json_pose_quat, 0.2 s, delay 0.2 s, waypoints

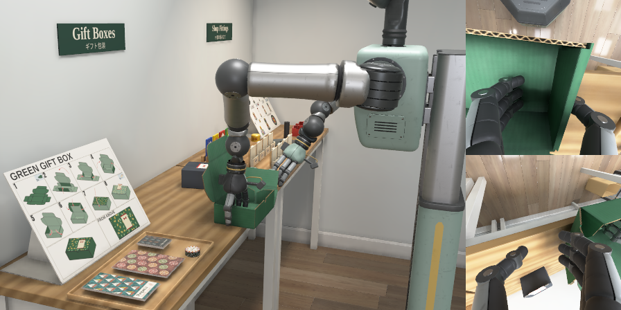R 422 -227 843, 45 35 -82, -7 93 36, 50, tips 0 -35 145, 23 33 147, 0 33 147, -23 33 147. L 488 81 803, 3 4 -100, -1 100 4, 67, tips 0 43 145, 23 -39 146, 0 -42 147, -23 -41 146. Base. Camera -15 1545 1408, 32 -91 -25, -94 -33 2
{"right": {"position": [0.422, -0.227, 0.843], "rotation": [0.234, 0.010, 0.954, 0.186], "gripper": 0.050, "thumb": [0.000, -0.035, 0.145], "index": [0.023, 0.033, 0.147], "middle": [0.000, 0.033, 0.147], "ring": [-0.023, 0.033, 0.147]}, "left": {"position": [0.488, 0.081, 0.803], "rotation": [0.017, -0.005, 1.000, 0.020], "gripper": 0.067, "thumb": [0.000, 0.043, 0.145], "index": [0.023, -0.039, 0.146], "middle": [0.000, -0.042, 0.147], "ring": [-0.023, -0.041, 0.146]}, "base": [0.000, 0.000, 0.000]}

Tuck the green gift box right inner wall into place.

{"right": {"position": [0.443, -0.185, 0.877], "rotation": [0.100, 0.011, 0.972, 0.211], "index": [0.023, 0.033, 0.146], "ring": [-0.023, 0.034, 0.147]}, "left": {"position": [0.487, 0.082, 0.793], "rotation": [0.022, -0.006, 0.999, 0.032], "index": [0.023, -0.056, 0.147], "middle": [0.000, -0.041, 0.147], "ring": [-0.023, -0.041, 0.147]}}
